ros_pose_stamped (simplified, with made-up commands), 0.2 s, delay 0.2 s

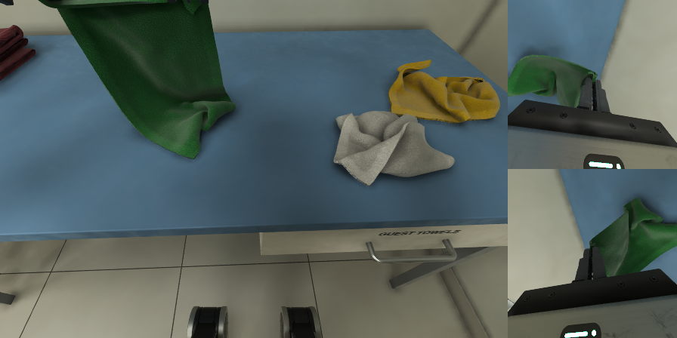R 521 86 1058, 76 11 -64, -64 -2 -77, 4. L 515 291 1057, 77 -7 -64, 64 2 77, 4. Base. Head 0 52. Camera 115 0 1154, 62 0 -79, 0 -100 0
right_pose: {position: {x: 0.5214, y: 0.0857, z: 1.0580}, orientation: {x: -0.665, y: 0.615, z: -0.265, w: 0.331}}
right_gripper: {position: 0.0039}
left_pose: {position: {x: 0.5147, y: 0.2913, z: 1.0573}, orientation: {x: 0.645, y: 0.636, z: 0.276, w: 0.323}}
left_gripper: {position: 0.0040}
base: {forward: 0.0000, left: 0.0000, turn_left: 0.000}
head: {pan: 0.001, tilt: 0.906}

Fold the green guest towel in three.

right_pose: {position: {x: 0.5216, y: 0.0857, z: 1.0709}, orientation: {x: -0.665, y: 0.615, z: -0.265, w: 0.331}}
right_gripper: {position: 0.0000}
left_pose: {position: {x: 0.5148, y: 0.2912, z: 1.0695}, orientation: {x: 0.644, y: 0.636, z: 0.277, w: 0.322}}
left_gripper: {position: 0.0000}
